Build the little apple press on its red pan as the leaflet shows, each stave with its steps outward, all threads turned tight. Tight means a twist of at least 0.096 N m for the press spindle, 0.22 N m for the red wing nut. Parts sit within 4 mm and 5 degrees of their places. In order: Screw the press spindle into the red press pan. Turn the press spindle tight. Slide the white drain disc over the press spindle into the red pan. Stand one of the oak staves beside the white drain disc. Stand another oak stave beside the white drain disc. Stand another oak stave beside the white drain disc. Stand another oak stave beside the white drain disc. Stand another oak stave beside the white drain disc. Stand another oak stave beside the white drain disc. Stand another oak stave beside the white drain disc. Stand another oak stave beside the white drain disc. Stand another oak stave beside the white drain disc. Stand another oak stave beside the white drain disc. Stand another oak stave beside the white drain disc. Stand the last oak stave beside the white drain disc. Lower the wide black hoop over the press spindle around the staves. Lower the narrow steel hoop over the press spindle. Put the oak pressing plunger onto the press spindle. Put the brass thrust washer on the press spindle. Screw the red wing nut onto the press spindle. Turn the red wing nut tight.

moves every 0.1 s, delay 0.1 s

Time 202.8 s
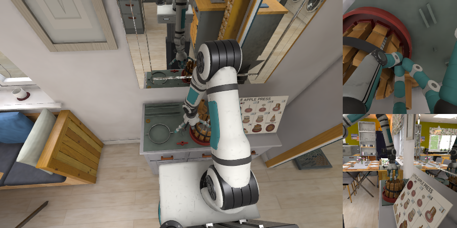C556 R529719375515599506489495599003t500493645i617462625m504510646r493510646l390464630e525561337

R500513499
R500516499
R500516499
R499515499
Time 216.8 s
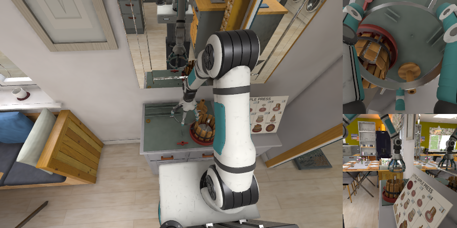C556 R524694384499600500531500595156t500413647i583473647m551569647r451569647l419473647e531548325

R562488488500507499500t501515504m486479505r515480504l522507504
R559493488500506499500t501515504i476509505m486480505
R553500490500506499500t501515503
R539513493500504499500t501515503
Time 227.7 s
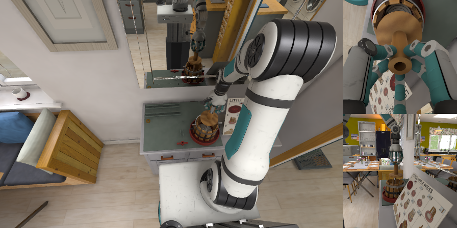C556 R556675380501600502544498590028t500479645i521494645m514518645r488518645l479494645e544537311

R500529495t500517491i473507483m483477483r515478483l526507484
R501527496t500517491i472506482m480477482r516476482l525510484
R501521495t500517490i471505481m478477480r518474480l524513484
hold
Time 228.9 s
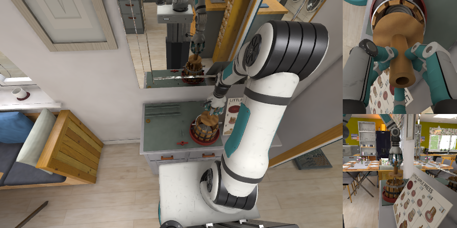C556 R556676379501600501544499590028t500482643i520499644m517516645r485519646l484488643e544537310

R500480497t500517490i472504482m479477480r521474479l523516482
hold
R501499500t500516491i472503483m479478481r521474480l523515483
hold
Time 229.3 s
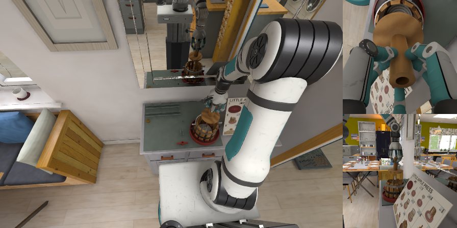C556 R556671379501600501544499590028t500482643i520499644m517516645r485519646l484488643e544536307

Ri473503484m480479482r520475481l522515484
Rt500515491i474503484m480479483l521515485
R500502497501500500500i475503485m481480484r519477482l520515486
R500507496503500499500t500514492i476502486r519477483
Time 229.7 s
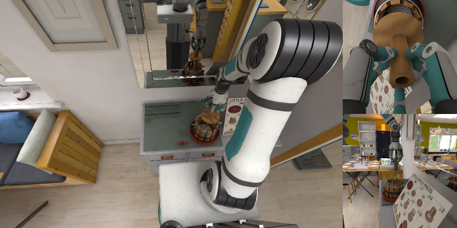C556 R556671378501600502544498590028t500482644i520499644m517516645r485520646l484488644e544536307

R500511495505500498500m482481485l519514486
R499512495506500497500t500513492r518478483
R499509495505500498500i477502487r518478484l519514487
Rm483482486
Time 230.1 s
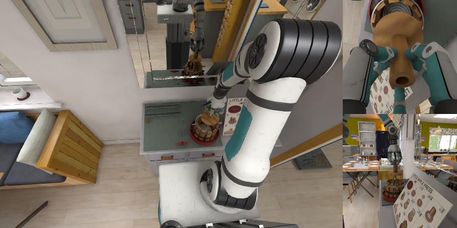C556 R555677377504600509543490590028t500482644i520499644m517516645r485520646l483488644e543535307

hold
hold
hold
R501501499
R501504499
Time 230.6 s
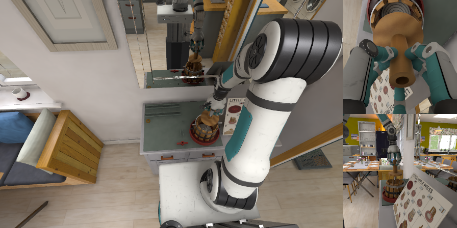C556 R555677377504599509543490590028t500482644i520499644m517516645r485520646l483488644e543536307

R500505499
R500505499
R501504499
R501504499
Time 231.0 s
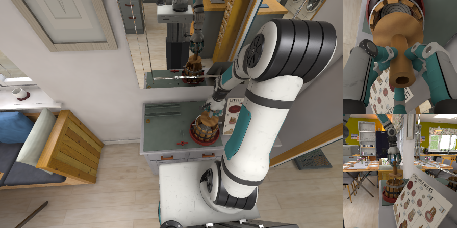C556 R555680377504599509543490590028t500482644i520499644m517516645r485520646l483488644e543537309

R501504499
R500504499
R500502499
hold
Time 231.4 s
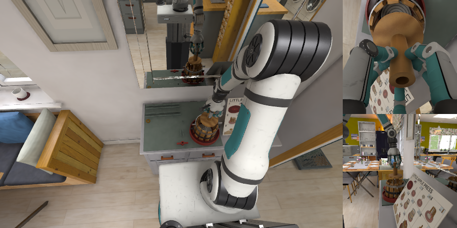C556 R555682377504599509543490590028t500482644i520499644m517516645r485520646l483488644e544537311

hold
R501505498
R501511499m484482487r518479484l518514487
R501514499
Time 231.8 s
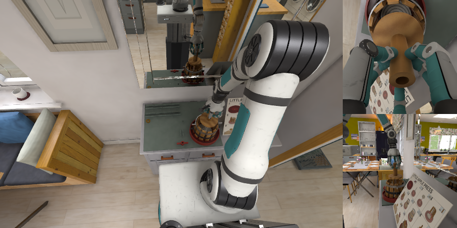C556 R555684377504599509543490590028t500482644i520499644m517516645r485520646l483489644e544539313

R501513499
R500510499
R500507499
R501503499
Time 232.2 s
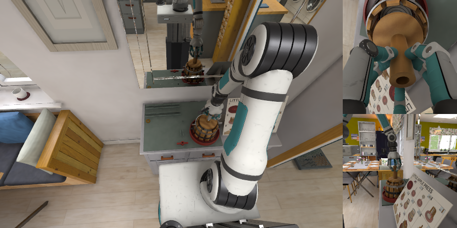C556 R555690377504599509543490590028t500482644i520499644m517516646r485520646l483489644e544541317

hold
hold
R500499498
R500501499
R500510499
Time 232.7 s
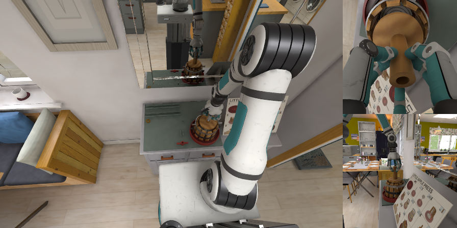C556 R555690377504599509543490590028t500482644i520499644m517516646r485520646l483489644e545542318

R501520499
R501532499
R501539499
R500539499
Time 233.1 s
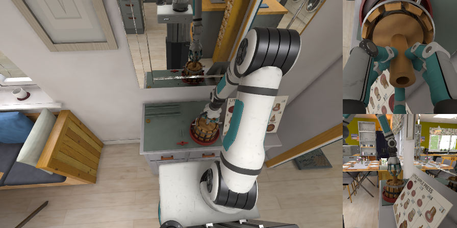C556 R555704377504600509543490590028t500482644i520499644m517516646r485520646l483489644e546550328

R500534499
R500525498
R501516499
R501509499
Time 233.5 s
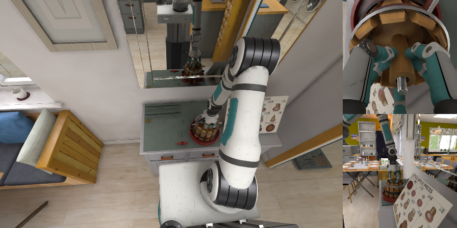C556 R555716377504599509543490590028t500482644i520499644m517515646r485520646l483489644e547558335

R500504499
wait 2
R501500499
hold
Rt500507496i488502494m491491494r509489493l510507494
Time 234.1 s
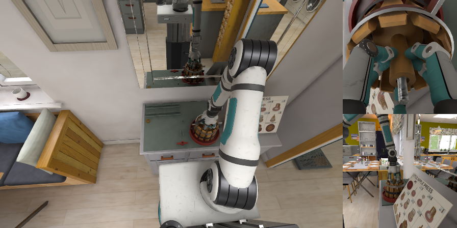C556 R555717377504599509543490590028t500482644i520499644m517516646r485520646l483489644e547559336

R500499499t500499500i499500500m500499500r500499500l501500500
R500498499i501500500m500501500r500501500l499500500
hold
R501498499t500500499m500500499r500500499l499501499
R501496499t500499500i500499500m500500499r500500499l499500500
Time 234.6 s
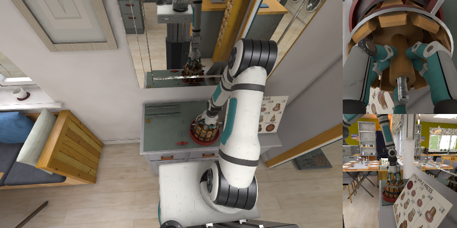C556 R555717377504599509543490590033t500480644i522499645m519517646r484522647l481488644e547559336

R501489499t500495500i505497500m503504499r498503499l495499500
R500480498t500491502i507494501m502507501r497504500l492501502
R500472498i506494501m500507501r498503500l492502502
R500466499t500495502l494502502
